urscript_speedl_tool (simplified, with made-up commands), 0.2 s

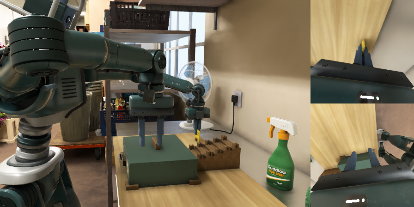R -10 214 677, 0 100 0, -98 0 -19, 35. L 209 352 1265, 0 100 0, 98 0 18, 4. Base. Camera 407, 0 16 99, 100 -1 0

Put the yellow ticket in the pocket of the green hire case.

right: speedl(in_tool([0.000, 0.000, 0.000, 0.00, 0.00, 0.00]), a=5)
right: rq_move(174)
left: speedl(in_tool([-0.001, 0.000, -0.074, 0.00, 0.00, 0.00]), a=5)
left: rq_move(255)
set_base([0.000, 0.000, 0.00])
